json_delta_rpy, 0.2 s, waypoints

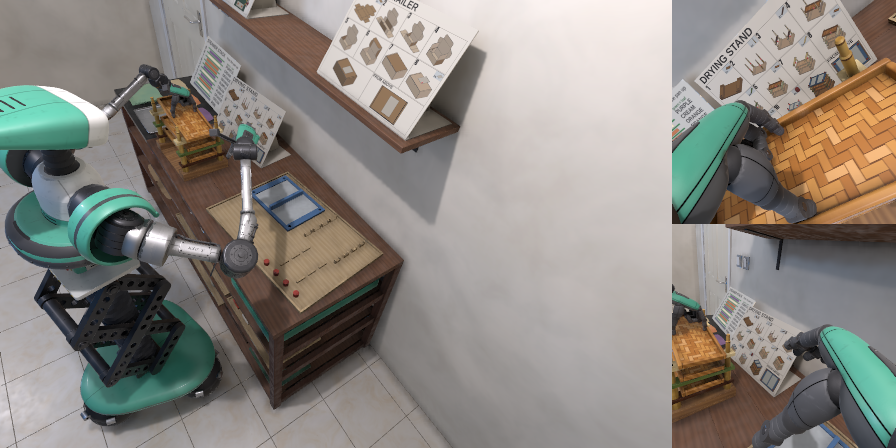R 531 -55 393, 10 64 -77, 84 36 41, 96, tips 15 -12 123, 21 106 124, 4 106 125, -13 107 122, -28 104 102. L 637 421 249, 0 1 -100, -98 19 0, 59, tips 19 6 124, 16 -93 126, 6 -43 74, -10 -40 66, -22 -40 59. Base. Camera -170 -962 1191, 59 37 -72, 63 -77 12

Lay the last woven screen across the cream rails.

{"right": {"position": {"x": -0.1, "y": -0.1, "z": 0.1}, "thumb": {"thumb_x": -0.1, "thumb_y": 0.1, "thumb_z": 0.0}, "index": {"index_x": 0.0, "index_y": -0.1, "index_z": 0.0}, "middle": {"middle_x": 0.0, "middle_y": -0.1, "middle_z": 0.0}, "ring": {"ring_x": 0.0, "ring_y": -0.1, "ring_z": 0.0}, "little": {"little_x": 0.0, "little_y": -0.1, "little_z": 0.0}}, "left": {"position": {"x": 1.7, "y": 2.9, "z": -12.0}, "rotation": {"roll": -0.2, "pitch": -0.1, "yaw": 0.0}, "grip": 0.88, "thumb": {"thumb_x": -0.5, "thumb_y": 16.2, "thumb_z": -5.5}, "index": {"index_x": -0.1, "index_y": -17.4, "index_z": -4.8}, "middle": {"middle_x": 0.0, "middle_y": -0.2, "middle_z": -0.5}, "ring": {"ring_x": 0.0, "ring_y": 0.0, "ring_z": 0.1}, "little": {"little_x": 0.2, "little_y": -0.1, "little_z": 0.0}}, "base": {"forward": 0.0, "left": 0.1, "turn_left": 0.0}}
